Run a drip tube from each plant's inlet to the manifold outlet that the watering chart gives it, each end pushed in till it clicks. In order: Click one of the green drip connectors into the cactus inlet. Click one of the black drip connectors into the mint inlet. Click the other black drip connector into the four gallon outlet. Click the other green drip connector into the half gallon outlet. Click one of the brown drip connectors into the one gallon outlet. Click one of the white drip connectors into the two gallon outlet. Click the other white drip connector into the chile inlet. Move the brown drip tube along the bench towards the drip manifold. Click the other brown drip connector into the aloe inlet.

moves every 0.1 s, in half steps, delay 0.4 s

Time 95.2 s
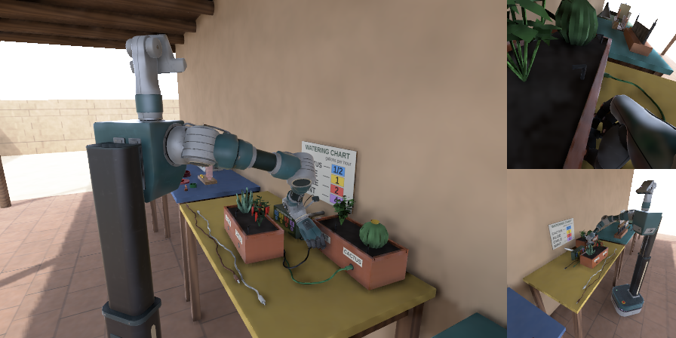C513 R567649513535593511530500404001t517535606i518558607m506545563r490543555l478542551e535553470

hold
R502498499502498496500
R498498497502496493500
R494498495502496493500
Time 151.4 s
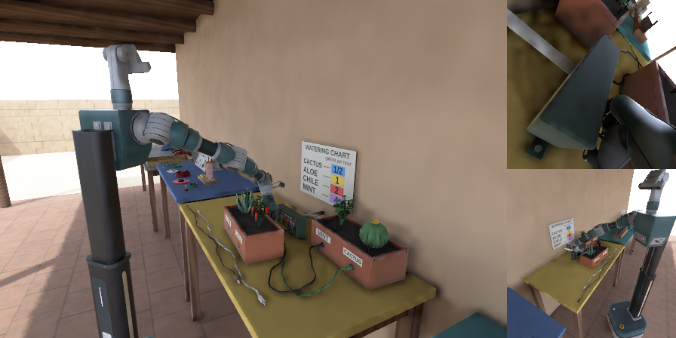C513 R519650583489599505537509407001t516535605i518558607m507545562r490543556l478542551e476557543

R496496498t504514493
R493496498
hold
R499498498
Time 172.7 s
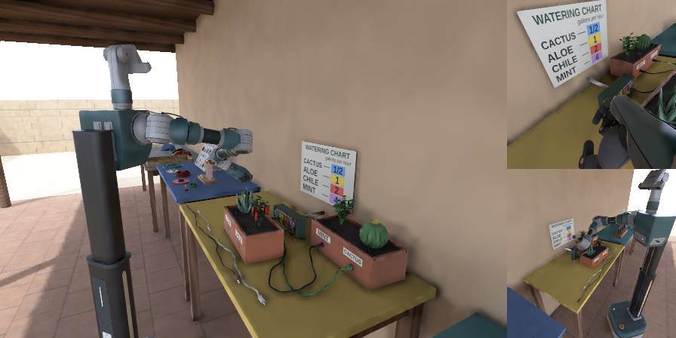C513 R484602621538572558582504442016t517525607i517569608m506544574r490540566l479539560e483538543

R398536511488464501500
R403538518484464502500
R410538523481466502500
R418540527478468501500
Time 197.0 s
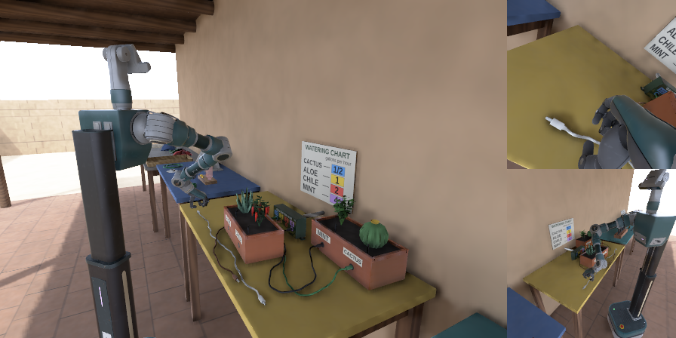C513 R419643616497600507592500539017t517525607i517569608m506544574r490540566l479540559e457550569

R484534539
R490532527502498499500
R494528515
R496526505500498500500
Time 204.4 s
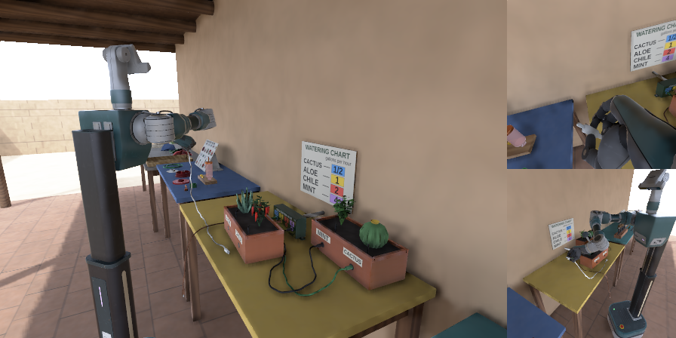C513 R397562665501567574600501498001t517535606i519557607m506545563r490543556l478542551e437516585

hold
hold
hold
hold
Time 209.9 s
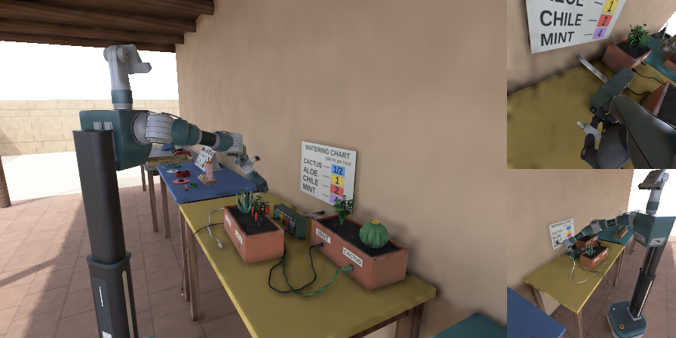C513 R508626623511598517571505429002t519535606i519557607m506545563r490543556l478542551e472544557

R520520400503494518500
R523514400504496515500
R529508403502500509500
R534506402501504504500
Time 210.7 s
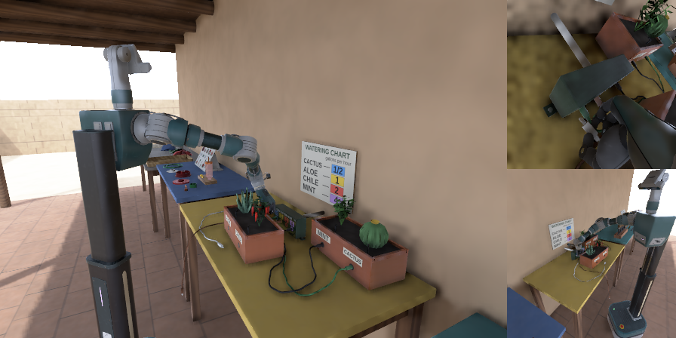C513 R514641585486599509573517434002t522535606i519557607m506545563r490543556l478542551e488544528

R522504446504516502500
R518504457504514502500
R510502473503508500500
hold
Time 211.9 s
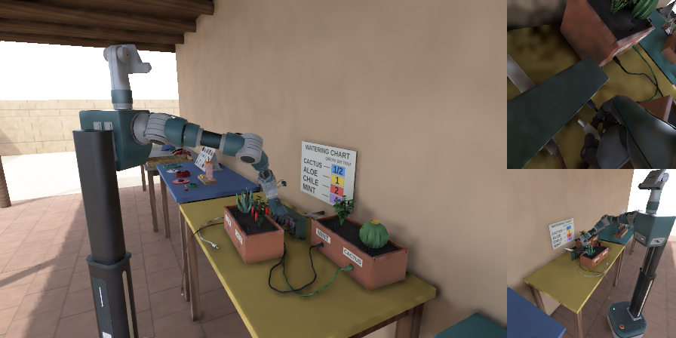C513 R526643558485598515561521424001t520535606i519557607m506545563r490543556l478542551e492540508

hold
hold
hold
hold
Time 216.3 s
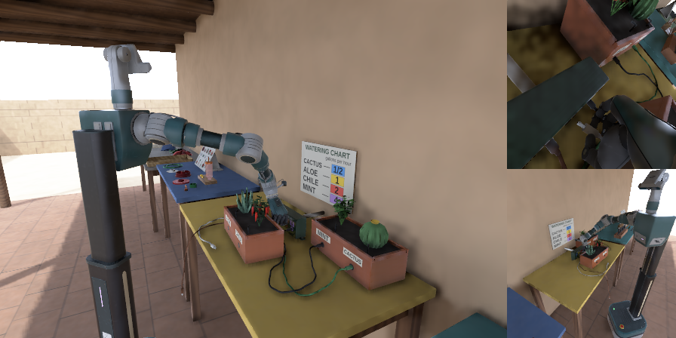C513 R526643558485598515561521424001t518535606i520557607m506545563r489543556l478542551e492540508

R500512503502512499500
R498512501502512499500
R498512501502512499500
R500510503500512497500
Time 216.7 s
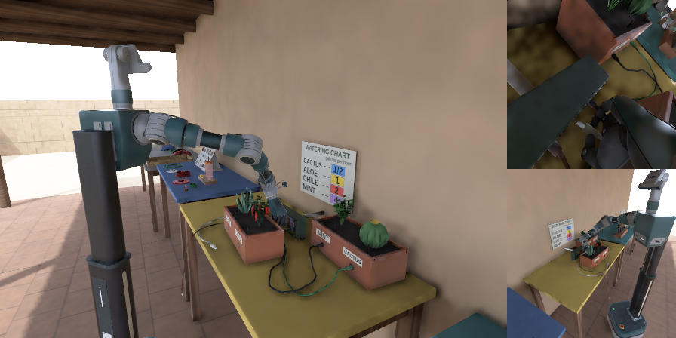C513 R526645559488598516557521420001t518535606i520557607m506545563r490543556l478542551e491541510

R498510504500512497500
R500510503500510497500
R498506501502508499500
R497502500
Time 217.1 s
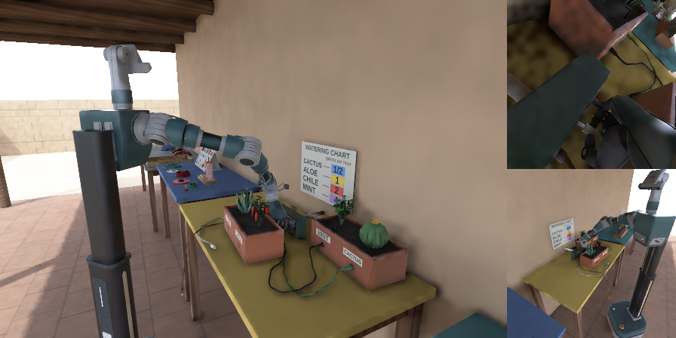C513 R526648560490598518550521416001t518535606i520557607m506545563r490543556l478542551e491543512

hold
hold
hold
R500498500
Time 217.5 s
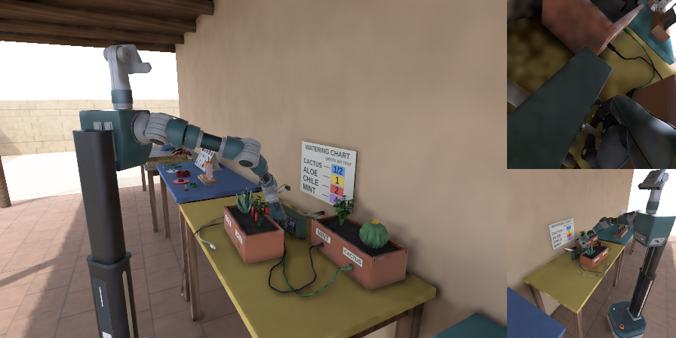C513 R527650561492598520544521413001t518535606i520557607m506545563r490543556l478542551e490545514

R504498502
R507498502
R507498502
R506502501
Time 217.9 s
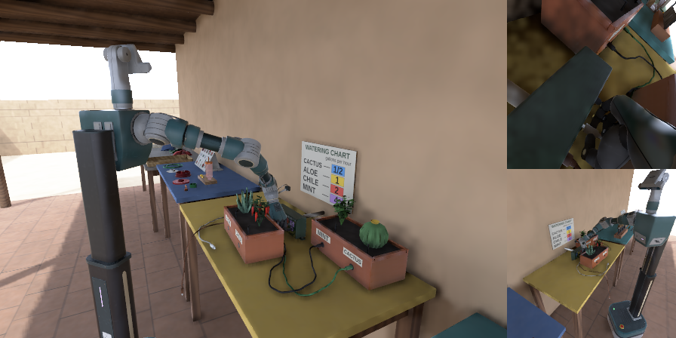C513 R527650560492598520544521413001t518535606i520557607m506545563r490543556l478542551e490546514

R504506499
R501502502
R500498503498498501500
R500492500
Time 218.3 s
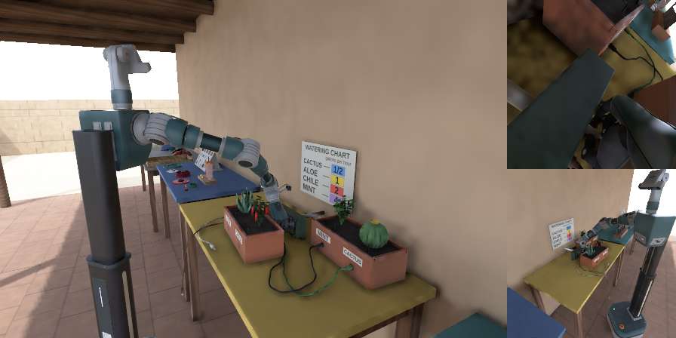C513 R528650561492598520544521413001t518535606i519557607m506545563r490543556l478542551e489546516

R500488497
R502492493
R504500492
R502506496
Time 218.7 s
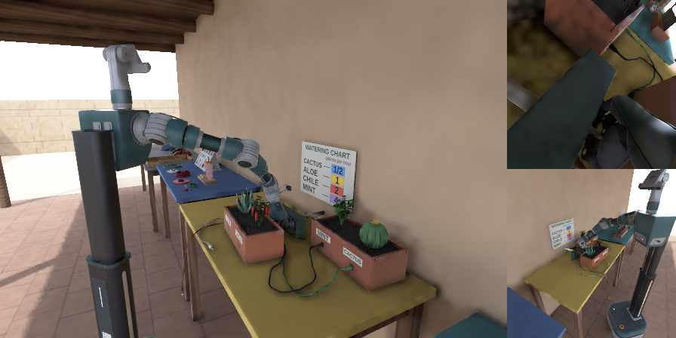C513 R528650562492598518544520413001t518535606i519557607m506545563r490543556l478542551e489547517

R500508500
R501504502
R501498502
R503496500
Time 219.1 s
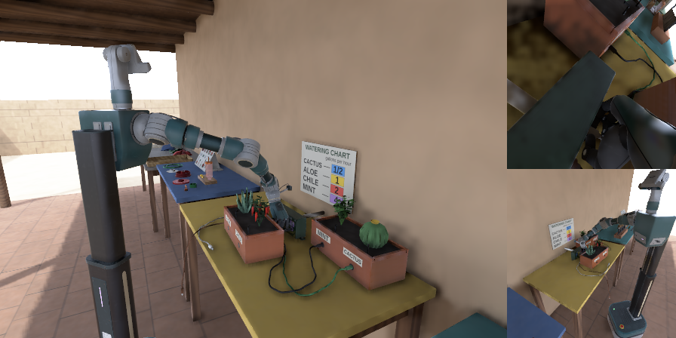C513 R529650561492598519545520413001t518535606i519557607m506545563r490543556l478542551e489546516

hold
hold
R499498498
R495498496
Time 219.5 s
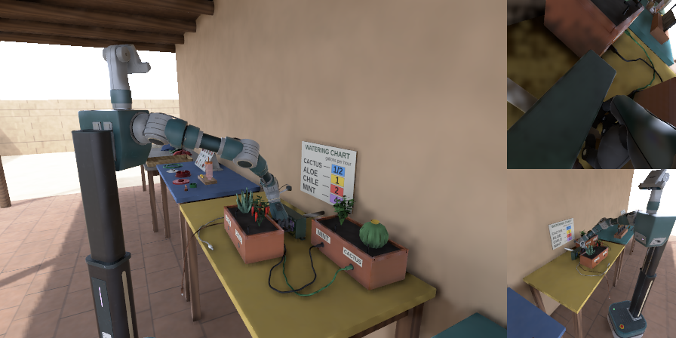C513 R529650561492598518545520413001t518535606i519557607m506545563r490543556l478542551e489547517

hold
R499500498
R500504497
R502508496
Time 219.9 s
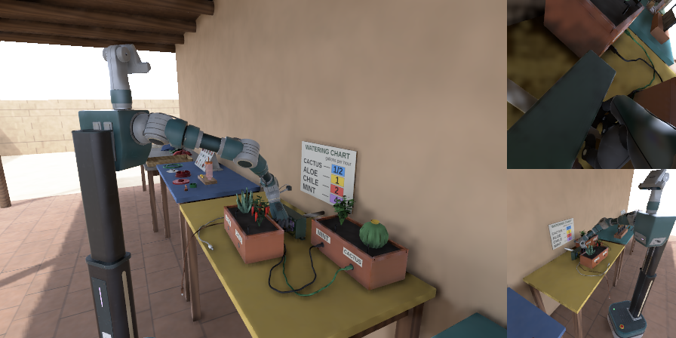C513 R529650561492598518544520413001t518535606i519557607m506545563r489543556l478542551e489547517

R502506493
R504500492
R504492492
R502488496
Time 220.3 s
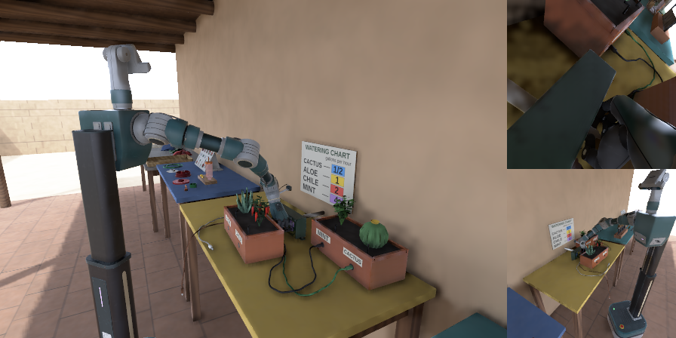C513 R529650561492598518545520413001t518535606i519557607m506545563r489543556l478542551e489547517

R498488501
R495490506
R494496509
R496502511t503515492
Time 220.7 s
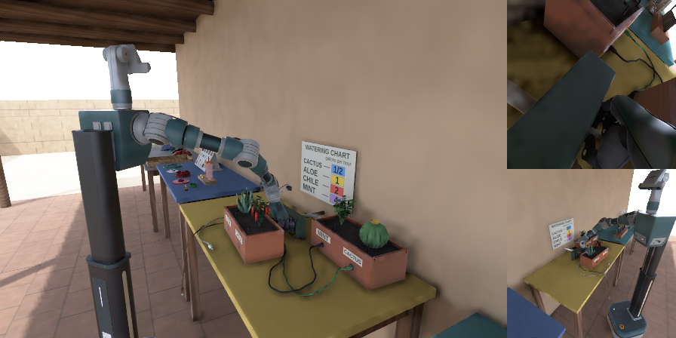C513 R529650561492598518545520413001t517534606i519557607m506545563r490543556l478542551e489547516

R496506508
R498508504
R502508496
R504508492
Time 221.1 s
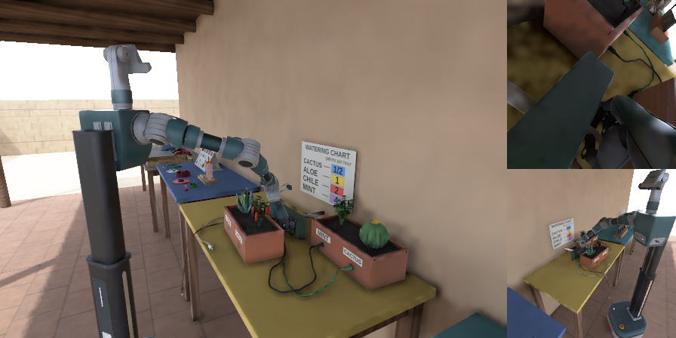C513 R529649561492598518544520413001t518535606i519557607m506545563r490543556l478542551e489546516

R507502490
R506498488
R507494492
R504492499
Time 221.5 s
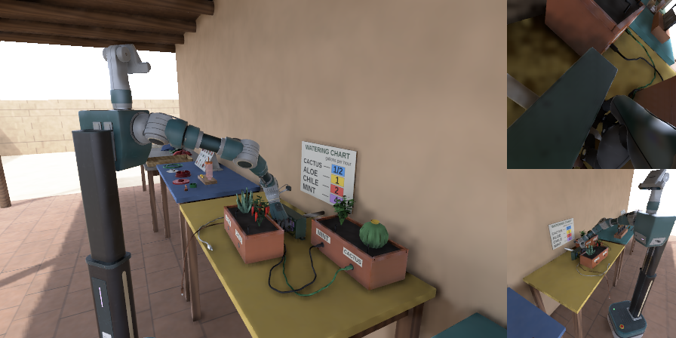C513 R528651562492598519545520413002t519534606i519557607m506545563r490543556l478542551e489547517

hold
hold
hold
R496496495
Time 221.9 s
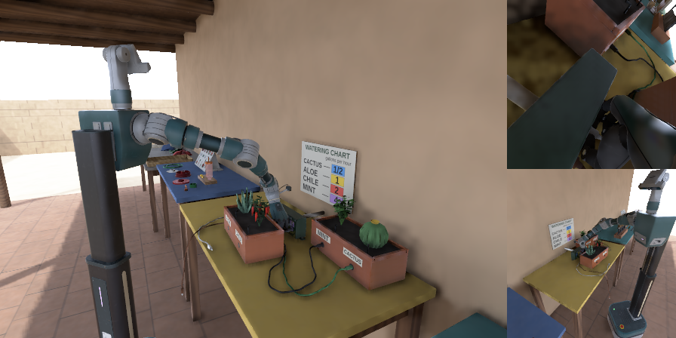C513 R529650562492598518545520413002t518534606i519556607m506545563r489543556l478542551e489547517

R488498491
R487500490
R487504490
hold
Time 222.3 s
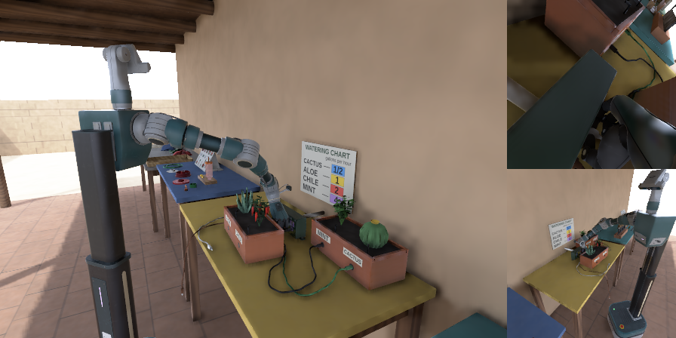C513 R529650562492598518545520413002t518534606i520557607m506545563r490543556l478542551e489547517

R495502496
Rt500517490i502485491
hold
hold
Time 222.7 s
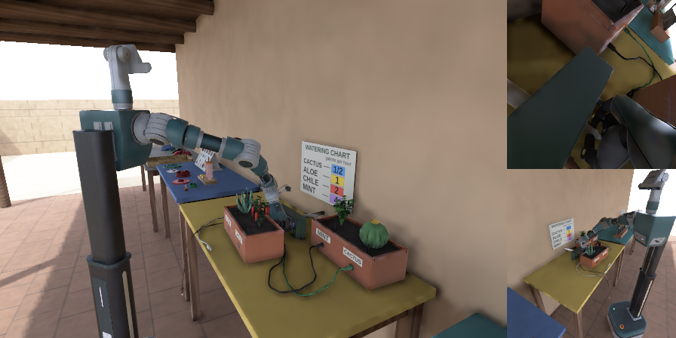C513 R527651560492598519545520413002t519534606i520556607m506545563r489543556l478542551e490546515

R500498500
R504498502
R508498504
R508500504
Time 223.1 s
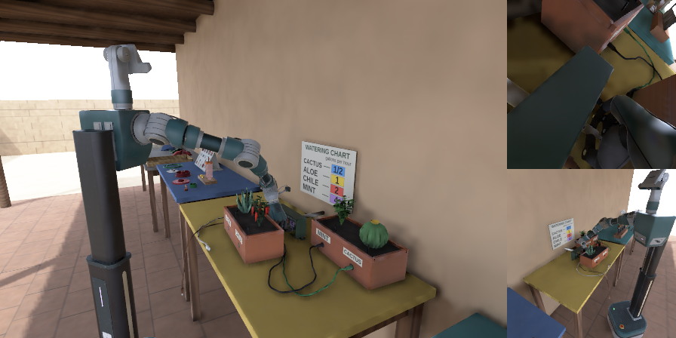C513 R527651560492598518545520413001t518535606i519557607m506545563r489543556l478542551e489546515

R506504501
R504506499
R504504502
R502502506
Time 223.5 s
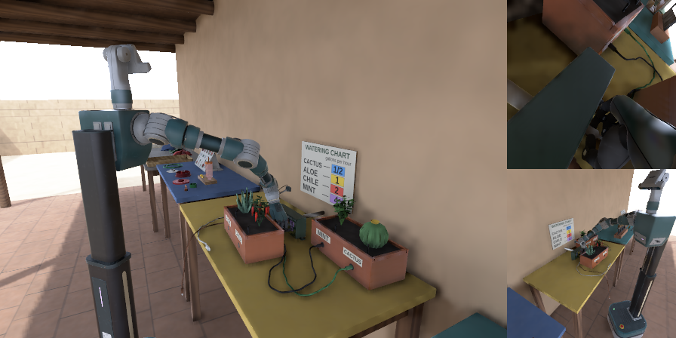C513 R528651561492598518544520413001t517535606i519557607m506545563r489543556l478542551e489547516

R502496506
R501490504
R502488499
R502490493
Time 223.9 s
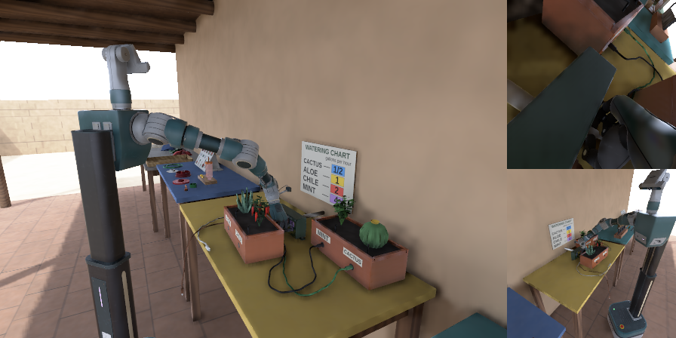C513 R528651561493598518544519412001t517535606i519557607m506545563r489543556l478542551e489548517

R503496490
R504500489
R503506490
R502510493
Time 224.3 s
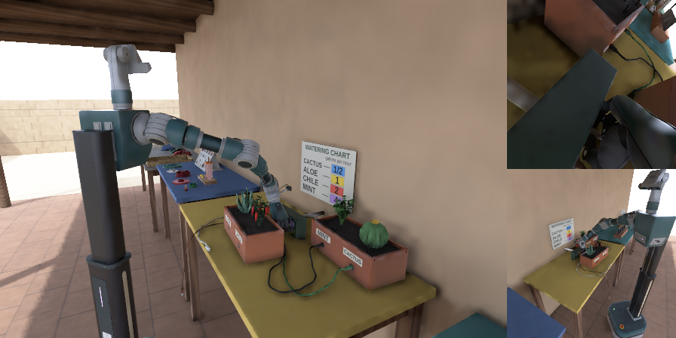C513 R529650562492598518544520413001t517535606i519557607m506545563r489543556l478542551e489547517

R500512497
R500510500
R502504499
R502498496
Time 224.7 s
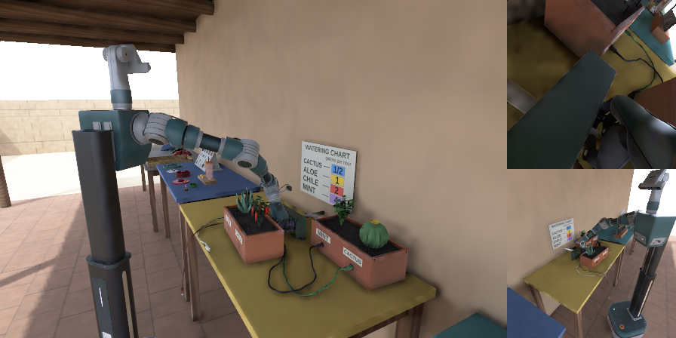C513 R529650561492598518545520413001t516535606i519557607m506545563r489543556l478542551e489547517

R502498496
hold
hold
R498500494t504517491
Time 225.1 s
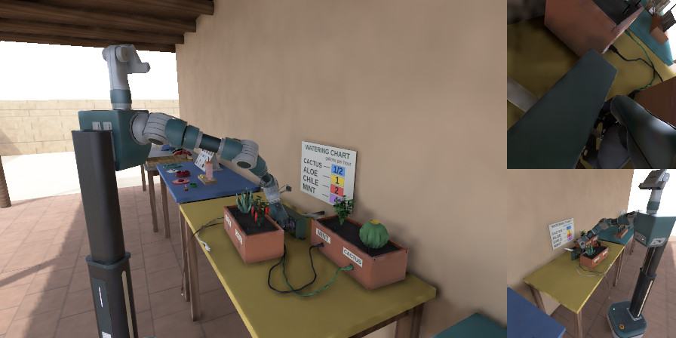C513 R529651562493598518545519412001t516535606i519557607m506545563r489543556l478542551e489548518

R495498494
R495492496
R497488500
R499492498
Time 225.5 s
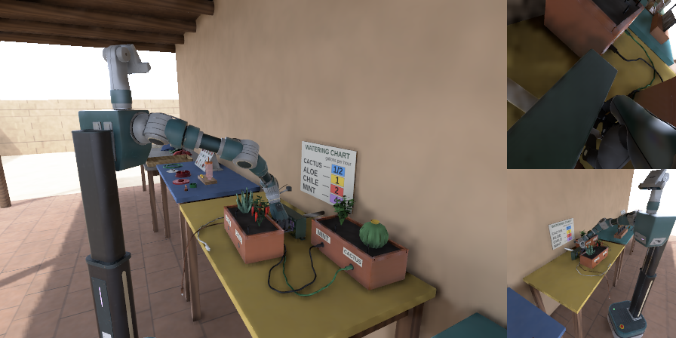C513 R529651561493598518544519413001t516535606i519557607m506545563r490543556l478542551e489548517

R499500498
R500500497
R501494494
R500490497
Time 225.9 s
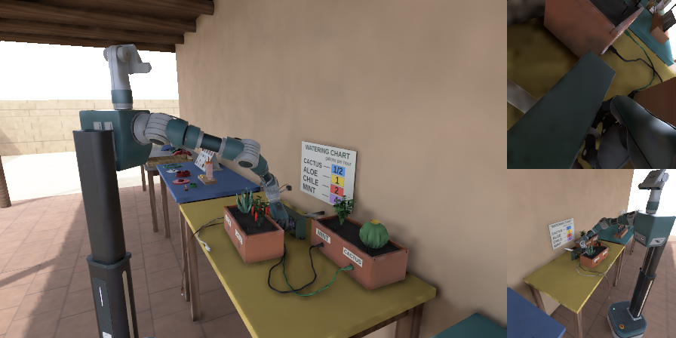C513 R529650561492598518544520413001t517535606i519557607m506545563r490543556l478542551e489547516

R498488501
R495490506
R494494509
R496500508
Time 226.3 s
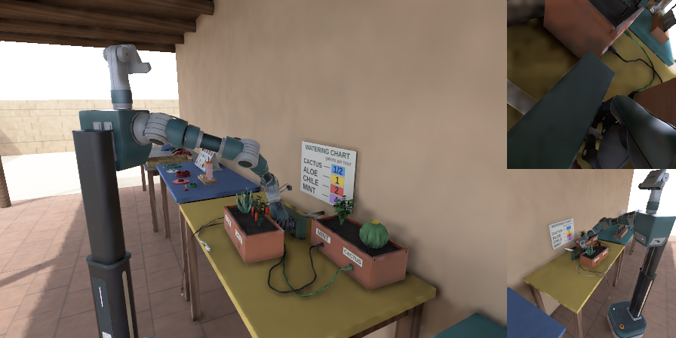C513 R529649561492598518545520413001t517535606i519557607m506545563r489543556l478542551e489546516

R496506505
R498508501
R500508497
R502504493
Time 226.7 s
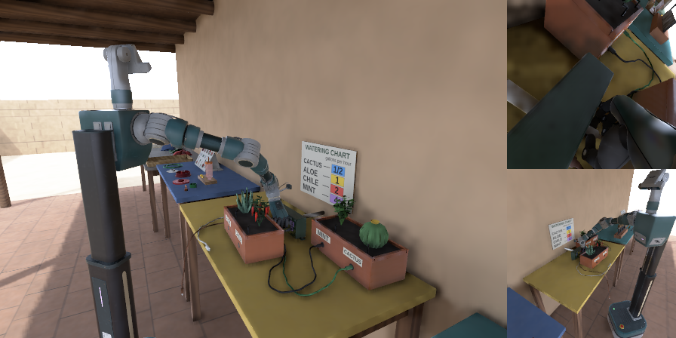C513 R529648562492598519544520413001t517535606i519557607m506545563r490543556l478542551e490546516

R504498492
R502494496
R501492502
hold
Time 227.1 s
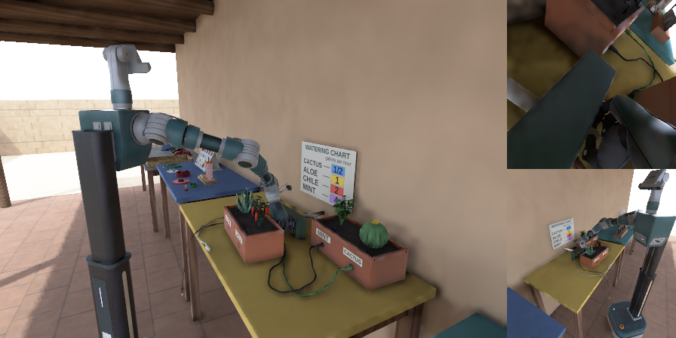C513 R529650562492598519545520413001t517535606i519557607m506545563r489543556l478542551e489547517

hold
hold
R493496498
R486496495
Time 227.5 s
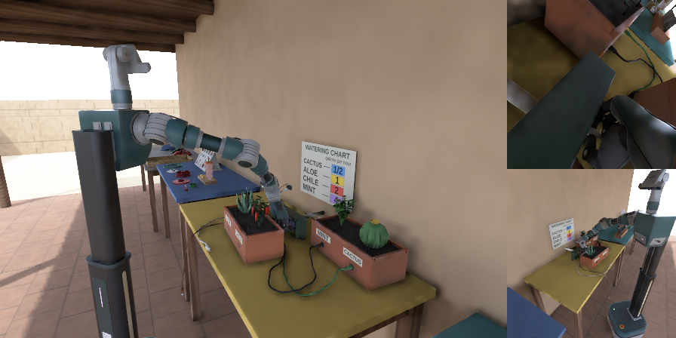C513 R529649562492598519545520413001t517535606i519557607m506545563r490543556l478542551e489547516

R484500492
R486504491
hold
R495500496
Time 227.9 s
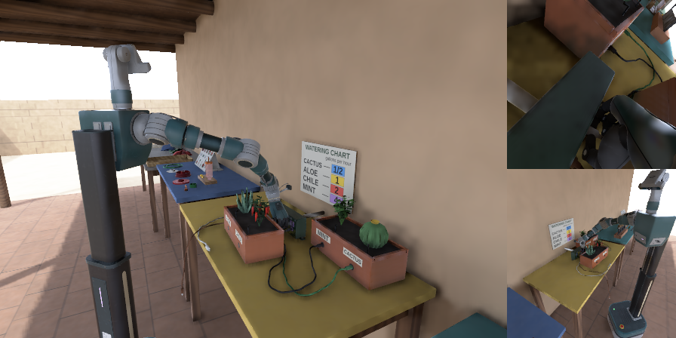C513 R529649561492598519544520413001t517535606i519557607m506545563r490543556l478542551e489546516

hold
R497500500
hold
hold
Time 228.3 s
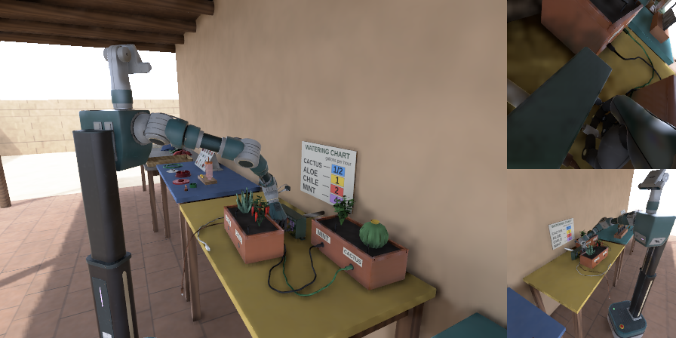C513 R527650560492598519545520413001t517535606i519557607m506545563r489543556l478542551e490546514

hold
R500498500
R504498502
R508496504
R508498504
R506504501
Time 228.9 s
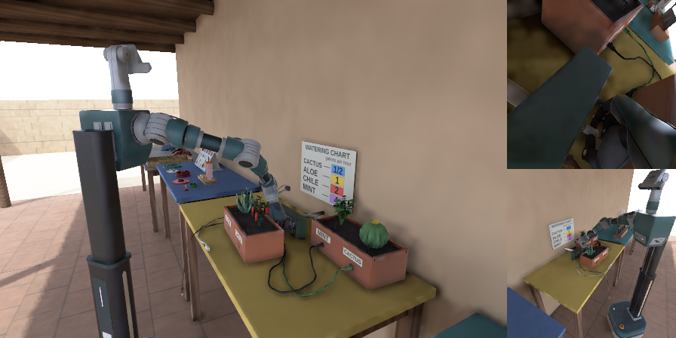C513 R527650560492598519545520413001t517535606i519557607m506545563r489543556l478542551e490546515

R502512496
R500510497
R500506503
R496498505
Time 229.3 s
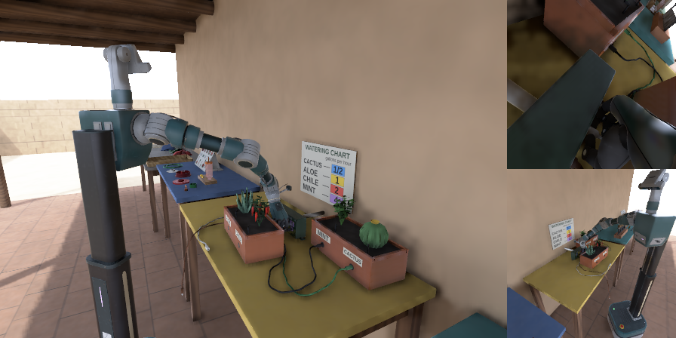C513 R529650561492598519544520413001t518535606i519557607m506545563r490543556l478542551e489547516

R495492506
R496486505503500500500
R498484501
R500484497
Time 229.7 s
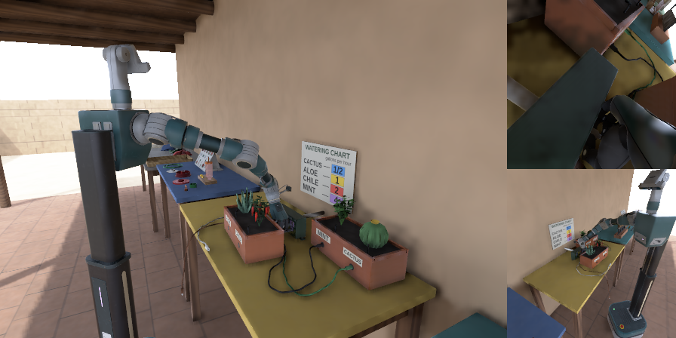C513 R529651562492598518544519413001t517535606i519557607m506545563r490543556l478542551e489548518

R502488493
R503494490
R504498489
R504504489
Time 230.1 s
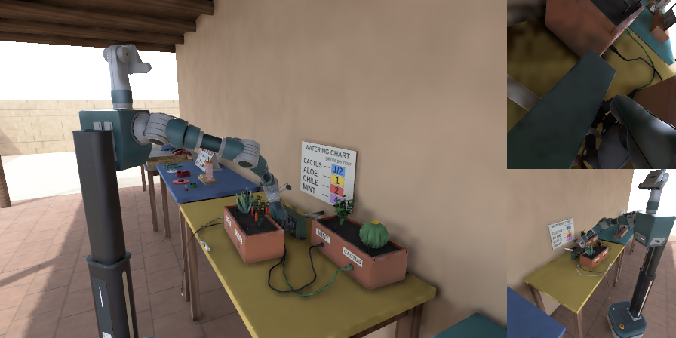C513 R528649562492598519544520413001t517535606i519557607m506545563r490543556l478542551e489547517

R504508489
R502512493
R500512497
R498512501
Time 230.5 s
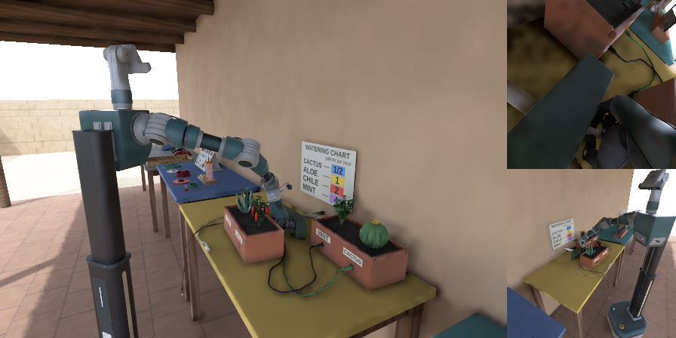C513 R529649561492598519544521413001t517535606i519557607m506545563r490543556l478542551e490546515

R498512504
R496508508
R497504510
R499498506
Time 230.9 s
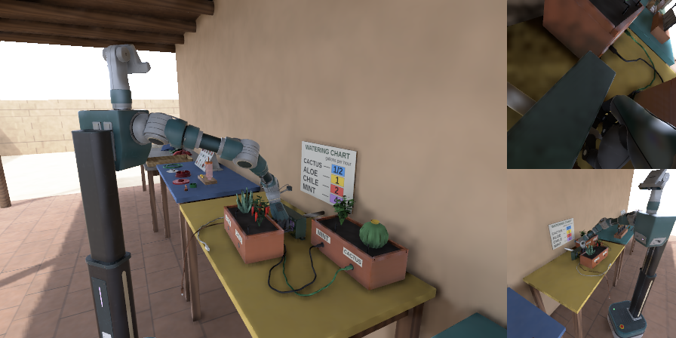C513 R529650561493598519544520413001t517535606i519557607m506545563r490543556l478542551e489547516

R501494502
R503494500
hold
R501496502
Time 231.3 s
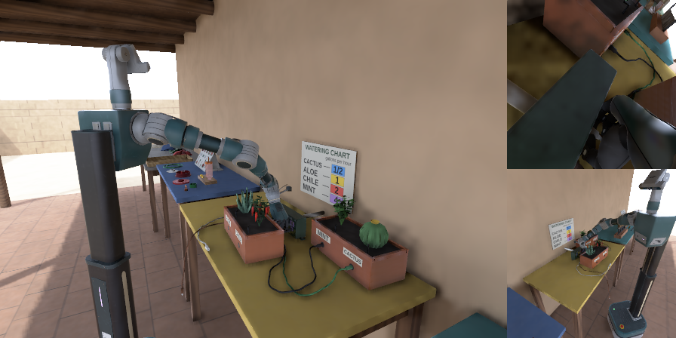C513 R529651561493598518544519412001t517535606i519557607m506545563r490543556l478542551e489548517

hold
hold
R494498499
R488498497
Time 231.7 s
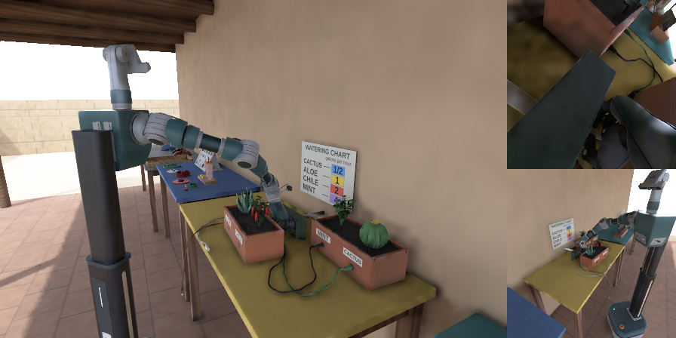C513 R529650561493598519544520412001t517535606i519557608m506545563r489543556l478542551e489547517

R482500493
R481498492
R487496492
hold
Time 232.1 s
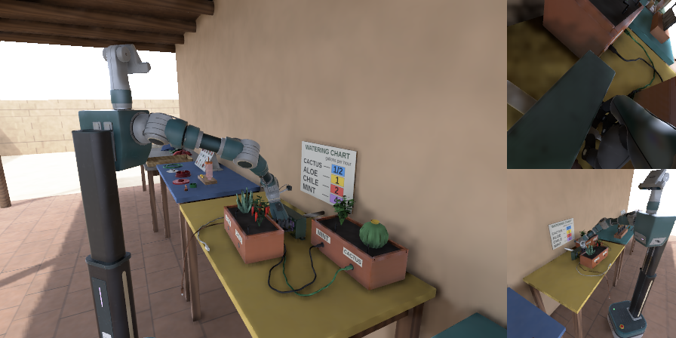C513 R529650561493598519544520413001t518535606i519557608m506545563r490543556l478542551e489547516

hold
hold
hold
R500492500502500496500
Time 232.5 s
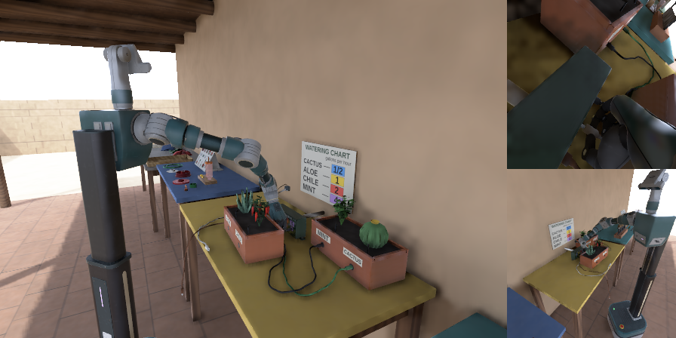C513 R527650560492598519544520413001t518535606i519557608m506545563r490543556l478542551e490546514

R502486499504502495500
R502486499
R499492498500500497500
hold
hold
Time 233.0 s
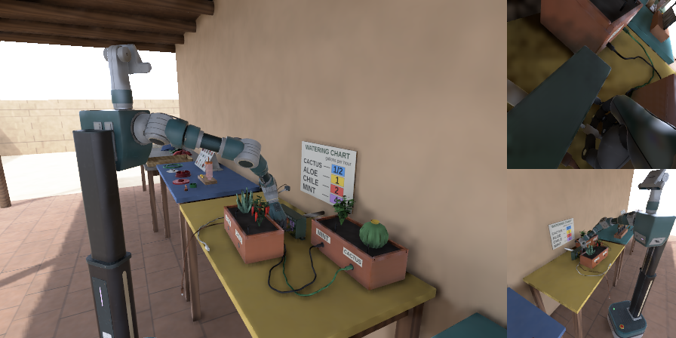C513 R527650560493598519545521413001t518535606i519557608m506545563r489543556l478542551e490546514

hold
R502498499
R506498501
R507498502
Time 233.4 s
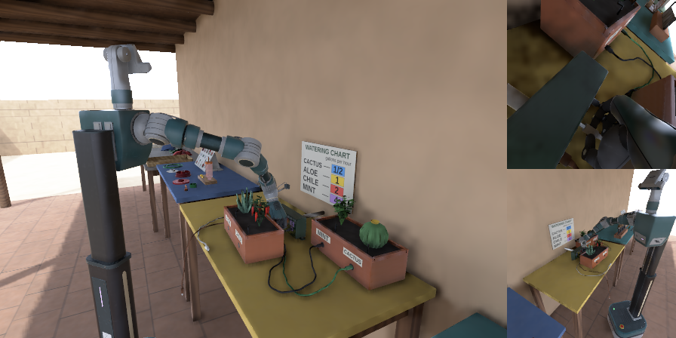C513 R527648560495598520545520413001t518535606i519557608m506545563r490543556l478542551e490545513

R506500505
R504502502
R500504500
R500500503502500499500
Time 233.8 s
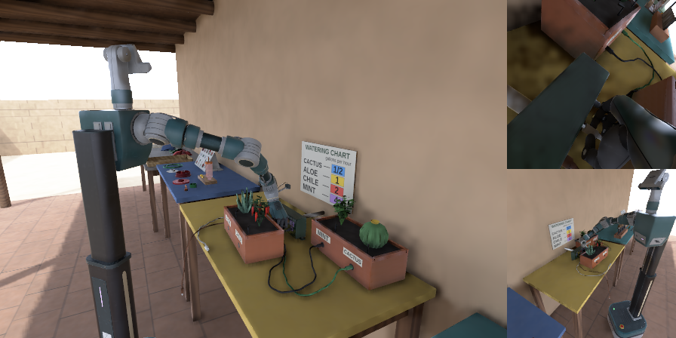C513 R528648560495598520544520413001t518535606i519557608m506545563r490543556l478542551e490545513

R498494507
R500488503
R502488499
R504494495
